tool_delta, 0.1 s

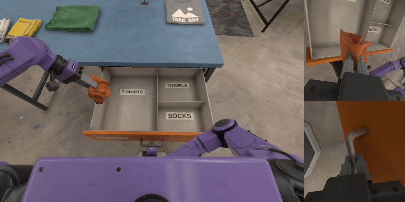R -1 760 113, 0 77 63, 0 -63 77, 14. L -249 464 309, 52 85 -1, 85 -52 -2, 11. Base. Head 0 63. Camera 1432, 0 89 45, 100 0 0

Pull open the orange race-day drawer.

R500494496501500499486 L500500500500500500495 B500500500
